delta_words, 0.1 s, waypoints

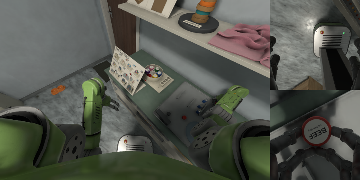R 721 743 314, 25 96 8, 30 0 -96, 43, tips 19 -27 147, 18 33 147, -18 6 141, -18 -5 140. L -196 605 236, 0 100 0, 100 0 -6, 126, tips 18 74 147, 18 -74 147, -18 -74 147, -18 74 147. Base. Camera 785, 0 85 53, 100 0 0

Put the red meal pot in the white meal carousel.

R left 9 up 16 away 3 ccw 1 close 14t500525491i500462486m500486492r500515492 L left 1 tipaway 0 B500500500
